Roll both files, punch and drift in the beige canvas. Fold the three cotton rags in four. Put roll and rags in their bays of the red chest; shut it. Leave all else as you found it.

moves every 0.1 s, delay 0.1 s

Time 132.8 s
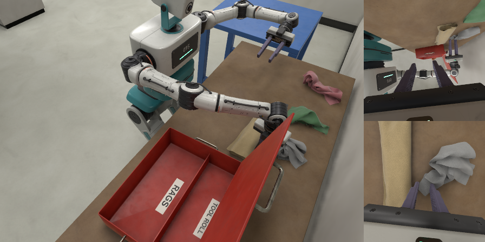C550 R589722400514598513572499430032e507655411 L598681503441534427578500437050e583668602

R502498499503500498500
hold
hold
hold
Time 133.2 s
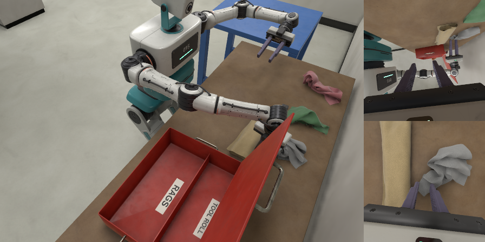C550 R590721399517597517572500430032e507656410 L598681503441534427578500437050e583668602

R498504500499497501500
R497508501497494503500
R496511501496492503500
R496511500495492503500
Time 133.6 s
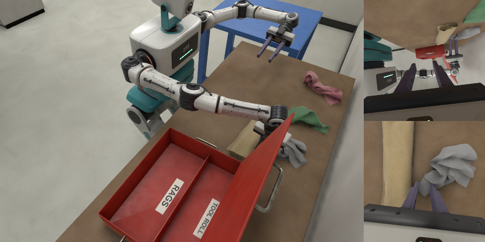C550 R589724400513598516576500435032e508657411 L598681503441534427578500437050e583668602

R496509499495493504500
R497507501496493503500
R498505501498496502497
R498503500500499501509
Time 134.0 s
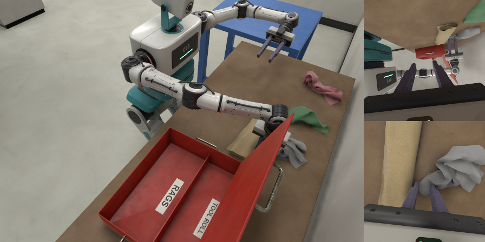C550 R588727400508599510582499443032e511658414 L598681503441534427578500437050e583668602

R499503500
hold
hold
hold
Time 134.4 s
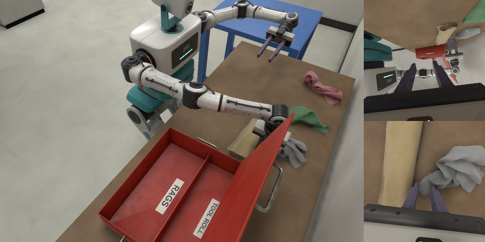C550 R588727400507599510583500444031e511659414 L598681503441534427578500437050e583668602

hold
hold
R499503500500500500494
hold
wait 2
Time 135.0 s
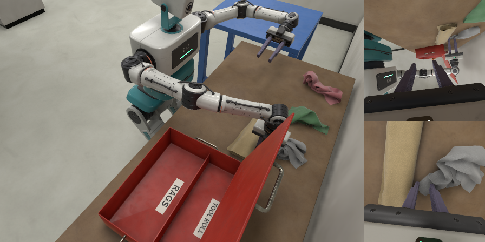C550 R588727400508599510583499444031e510658414 L598681503441534427578500437050e583668602

hold
hold
R500503500501500501495
hold
hold
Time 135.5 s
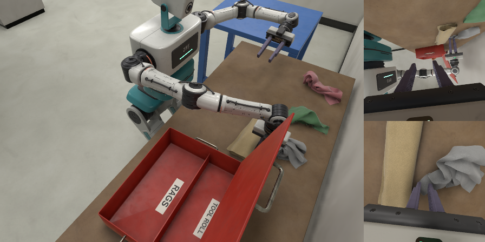C550 R588727399507599510583500444021e511659414 L598681503441534427578500437050e583668602

hold
R500503500500500500495
hold
hold
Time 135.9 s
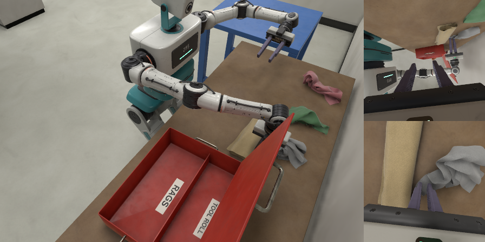C550 R588727399507599510583500444016e511659415 L598681503441534427578500437050e583668602

hold
R500503500501501501492
R501503500501501501492
R501503501500500500495
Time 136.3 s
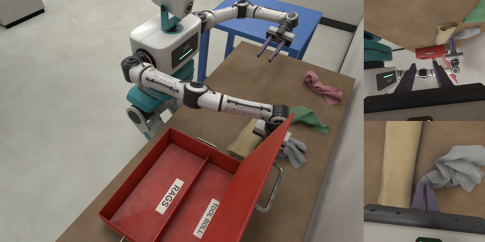C550 R588727399507599510582500443006e512659415 L598681503441534427578500437050e583668602

hold
R500503500
hold
hold
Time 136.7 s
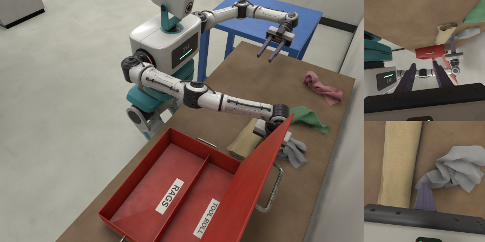C550 R588727399507599510583500444000e512659416 L598681503441534427578500437050e583668602

R501503499
R502503499
hold
hold
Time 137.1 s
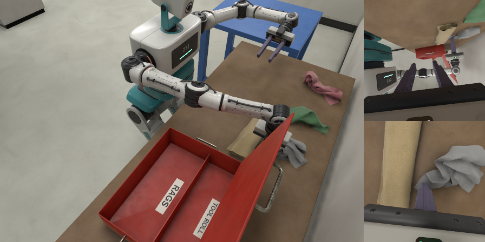C550 R588727399507599510583500444000e513660417 L598681503441534427578500437050e583668602

hold
R501497500500502500510
R500492500500505500514
R500488500500506500500
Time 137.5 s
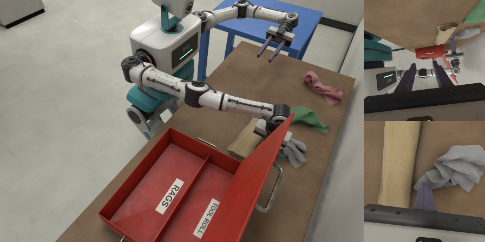C550 R588726399507599510581500442000e513659417 L598681503441534427578500437050e583668602

R499487500500507500519
R499490500500511500500
R499494500500515500505e494492492
R500496500501517500500e495491495
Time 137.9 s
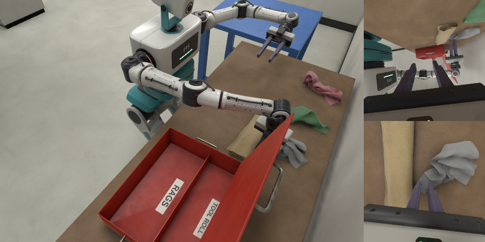C550 R588721399508599508572500431024e511656415 L598681503441534427578500437050e583668602

R500496500501518500505
R499497501500517500500
R499497501500517501505
R499496501500517501500
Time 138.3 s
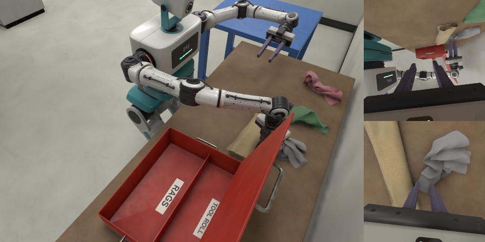C550 R588720399510599506551500414034e508652412 L598681503441534427578500437050e583668602

R499497502500517500505
R499498501500517500500
R499498501500518501506
R499498502500518501500
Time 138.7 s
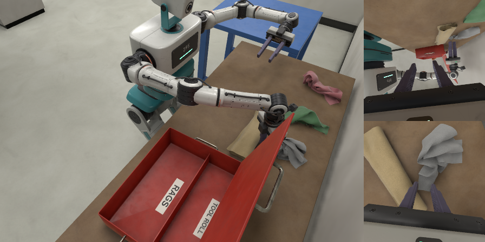C550 R587718400511599504526501403045e506650411 L598681503441534427578500437050e583668602

R499498502500517501505
R499498500500517500500e499493501
R499498501500517500505
R499498502500517500500
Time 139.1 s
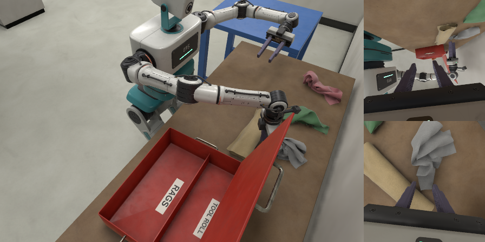C550 R587717400510599500499500400055e506648411 L598681503441534427578501437050e583668602

R498499501500517501505
R499498500500517501500
R500498501500517500505
R499499501500517500500
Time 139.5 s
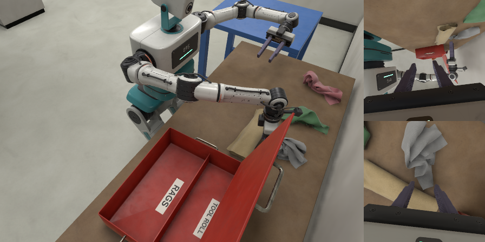C550 R587717401509600498473500404065e506647411 L598681503441534427578500437050e583668602

R499499501500517501505
R499499501500517501500e503496505
R499499501500516500500
R499499501500510500500
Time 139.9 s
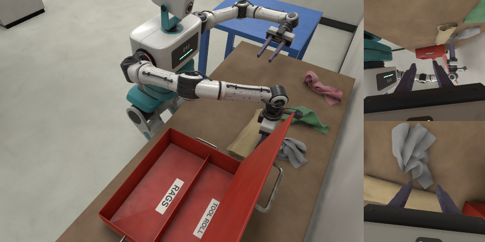C550 R586716401508600495451500413070e506645412 L598681503441534427578500437050e583668602

R500500500
hold
hold
R499505499500497500500
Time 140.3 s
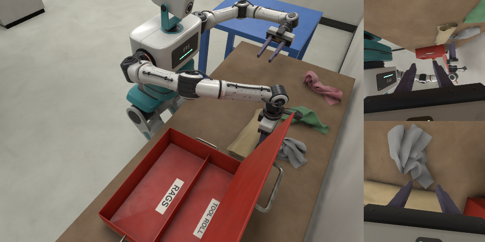C550 R586716401507600495443500418070e507645413 L598681503441534427578500437050e583668602

R499511499501495501500
R499515498501494501500
R500516498500494501500
R499515498500495501500
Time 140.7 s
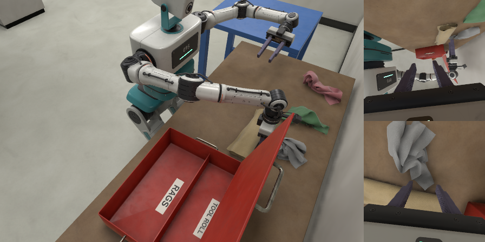C550 R586721401507600496450500414070e507647412 L598681503441534427578500437050e583668602

R499515499501495501500
R500513498501494501500
R500510499500494501500
R500505500
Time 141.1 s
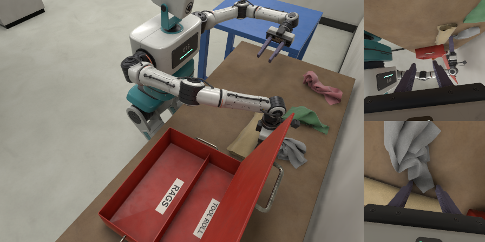C550 R586727400505600498457500410070e508652412 L598681503441534427578500437050e583668602

hold
hold
hold
R499502500500500500490
hold
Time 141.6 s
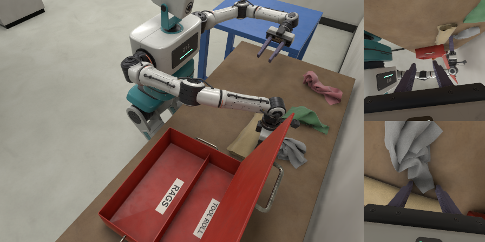C550 R586727400505600498459500409070e508652412 L598681503441534427578500437050e583668602

hold
hold
hold
hold
